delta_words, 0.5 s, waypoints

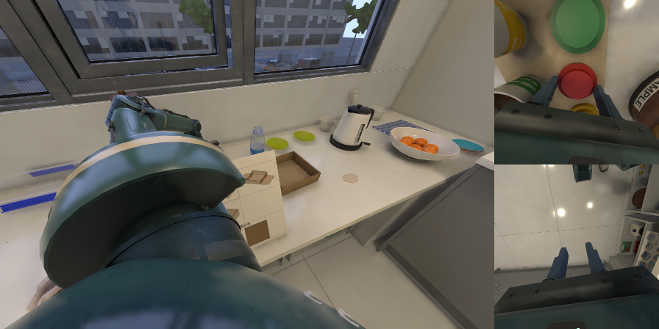R 416 358 -109, 1 100 0, -50 0 87, 34. L -229 530 630, 1 100 0, -100 1 -9, 68. Base. Head 60 40. Camera 563, 0 64 77, 100 0 0

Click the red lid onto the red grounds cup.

R right 0 L down 4 close 16 B500500500
